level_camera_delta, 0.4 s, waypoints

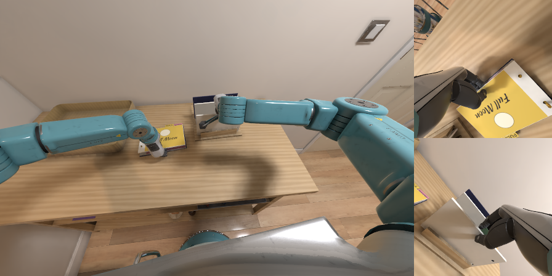R 59 391 433, 13 94 30, -14 -28 95, 0, tips 16 39 124, 22 53 125, 4 54 126. L -210 507 367, -6 65 75, -27 -74 62, 0, tips 18 -58 114, 23 -71 128, 5 -72 126. Base. Head -11 52. Camera 547, 0 79 62, 100 0 0

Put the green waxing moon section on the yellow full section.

R501437492502500500500t502520492i499487494m501491496 L501501495500500500503t500502500i500498500m500498500 B500501500
